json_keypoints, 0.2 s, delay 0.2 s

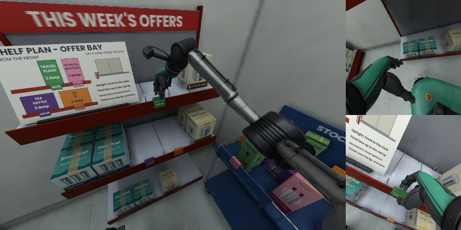R 563 60 1189, -8 19 -98, 92 40 0, 27, tips 15 26 124, 24 67 125, 6 68 125, -10 40 65, -21 39 59. L 165 257 626, -4 -31 -95, -65 -71 26, 96, tips 15 12 123, 21 -106 124, 4 -106 125, -12 -107 122, -28 -104 102. Base. Head 0 36. Camera 101 1 1429, 79 0 -61, 0 -100 0
{"right": {"points": [572.8, 37.5, 1306.0, 541.9, 51.0, 1188.4, 584.8, 69.7, 1188.6], "thumb": [15.1, 25.8, 124.2], "index": [23.8, 67.4, 125.3], "middle": [6.3, 68.0, 125.3], "ring": [-9.8, 40.3, 65.4], "little": [-21.1, 38.9, 58.6]}, "left": {"points": [169.2, 294.0, 739.6, 126.8, 215.8, 640.5, 202.8, 298.2, 610.7], "thumb": [15.1, 12.0, 123.1], "index": [21.1, -105.7, 124.2], "middle": [4.0, -106.2, 125.3], "ring": [-12.5, -106.9, 121.5], "little": [-28.1, -104.4, 102.2]}, "base": [0.0, 0.0, 0.000], "head": [0.001, 0.627]}

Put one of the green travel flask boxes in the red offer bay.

{"right": {"points": [522.1, -24.6, 1352.5, 493.2, -5.6, 1235.2, 537.0, 12.0, 1236.8], "thumb": [15.1, 25.9, 124.2], "index": [23.8, 67.5, 125.3], "middle": [6.3, 68.5, 125.4], "ring": [-9.8, 40.3, 66.1], "little": [-21.1, 39.0, 60.0]}, "left": {"points": [169.0, 293.8, 739.8, 126.7, 215.6, 640.5, 202.6, 298.1, 610.9]}}
